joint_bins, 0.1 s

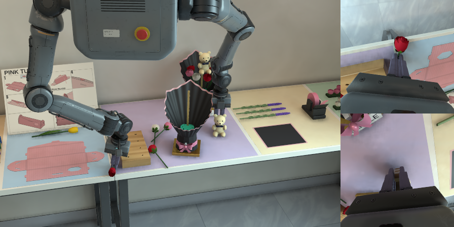R joints 59 32 -123 53 -35 4 -60, 459 -363 57, 0 0 -100, 2 -100 0, 16. L joints -10 18 -68 83 25 -71 42, 130 88 18, 2 19 -98, 7 98 19, 3. Torso joints 659. Base. Camera -1530 -168 1227, 87 1 -50, 2 -100 1

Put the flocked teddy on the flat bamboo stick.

132 132 128 136 124 126 129 28 128 128 128 128 128 128 128 1 128 128 128 128
